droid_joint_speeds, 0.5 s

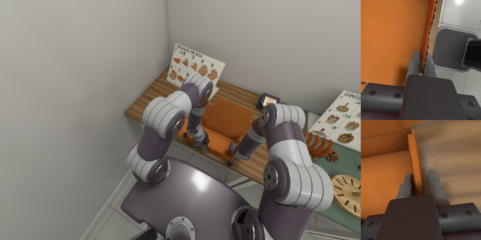R joints -18 43 35 108 17 -34 1, 431 -104 41, 47 -1 -88, 2 -100 2, 30. L joints -8 38 46 99 -73 -26 -10, 344 57 29, 3 -43 -90, -100 -2 -2, 7. Torso joints 814. Base. Camera 3 35 836, 46 27 -84, 50 -87 0

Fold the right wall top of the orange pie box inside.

[0.00, 0.10, 0.00, -0.08, 0.06, -0.03, -0.10, 0.75, 0.00, 0.01, -0.01, 0.00, 0.00, 0.00, 0.01, 1.00, 0.000, 0.000, 0.000, 0.000]
